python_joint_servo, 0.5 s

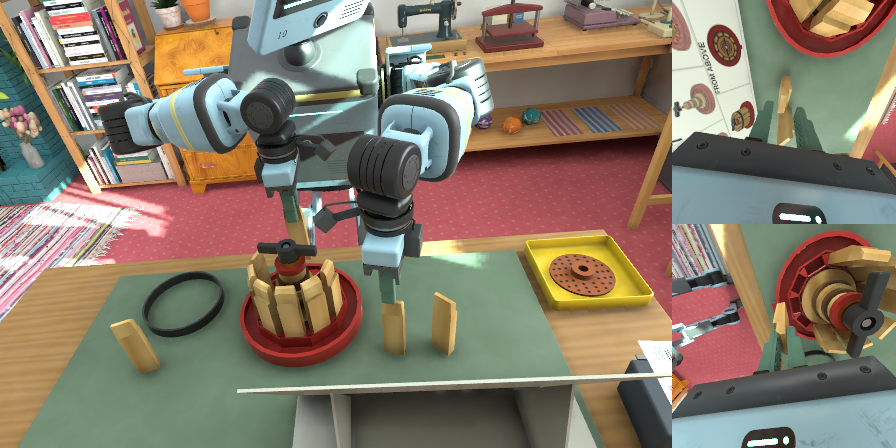R joints 134 12 -85 88 -75 98 -14, 479 -1 188, 0 0 -100, 100 3 0, 10. L joints 137 15 -106 49 -69 93 -72, 660 173 170, 0 0 -100, -97 23 0, 30. Torso joints 377. Base. Camera 1116 170 644, -79 -11 -60, -6 99 -12
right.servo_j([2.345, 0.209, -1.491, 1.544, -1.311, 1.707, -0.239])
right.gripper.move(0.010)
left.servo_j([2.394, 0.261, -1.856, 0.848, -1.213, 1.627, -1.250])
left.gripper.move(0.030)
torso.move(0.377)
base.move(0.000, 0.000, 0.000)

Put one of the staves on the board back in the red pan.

right.servo_j([2.318, 0.176, -1.514, 1.426, -1.344, 1.708, -0.324])
right.gripper.move(0.000)
